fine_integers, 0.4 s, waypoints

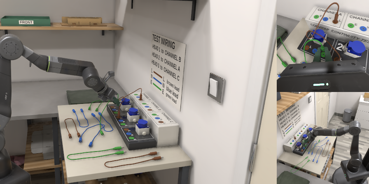R 596 -280 97, 70 -9 -71, -12 -99 0, 12. Base. Camera -481 -1269 636, 75 59 -31, 63 -78 4
59561,-27977,9652,28553,-1762,11748,1160,0,0,0

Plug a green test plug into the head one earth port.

58717,-27670,7459,28661,-1789,11583,0,-5,4,0
